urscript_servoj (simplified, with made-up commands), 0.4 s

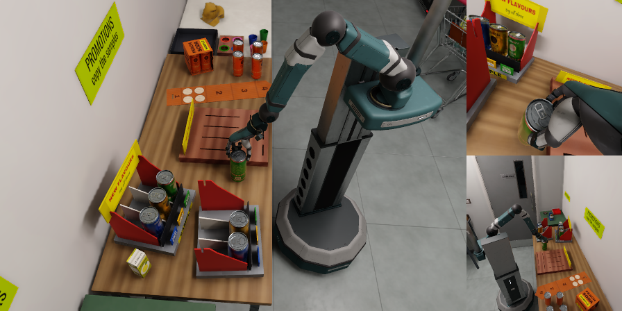R joints 99 50 111 -15 34, 1 -545 1034, 33 -9 -94, -59 -80 -13, 42, tips 13 9 124, 17 86 126, 6 45 63. Torso joints 890. Base. Camera 815 -788 2110, -60 16 -78, 27 96 -1
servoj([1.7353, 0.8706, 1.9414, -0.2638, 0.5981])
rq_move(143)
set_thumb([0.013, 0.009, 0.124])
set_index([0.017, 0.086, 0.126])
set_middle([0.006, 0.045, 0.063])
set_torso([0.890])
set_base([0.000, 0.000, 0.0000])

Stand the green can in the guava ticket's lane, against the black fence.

servoj([1.7377, 0.8848, 1.9594, -0.3105, 0.6897])
rq_move(147)
set_thumb([0.012, 0.007, 0.124])
set_index([0.017, 0.087, 0.126])
